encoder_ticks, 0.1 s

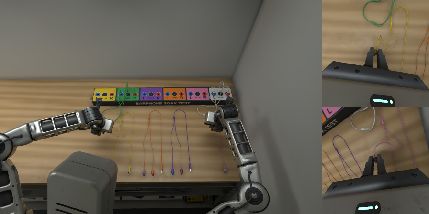R joints 123 60 -118 76 -76 78 23, 536 -419 87, 29 4 -96, -16 -98 -9, 11. L joints 125 19 -116 92 -73 72 54, 501 69 84, 29 4 -96, -19 -98 -10, 11. Torso joints 240. Base. Camera 15 -197 977, 57 2 -82, 4 -100 1
3452,2732,701,2917,1179,2934,2307,11,3472,2267,729,3095,1212,2873,2664,11,240,0,0,2048

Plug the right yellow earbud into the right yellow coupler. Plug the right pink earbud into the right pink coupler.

3439,2706,696,2951,1105,2783,2425,0,3468,2313,701,3104,1082,2770,2630,0,241,0,0,2048
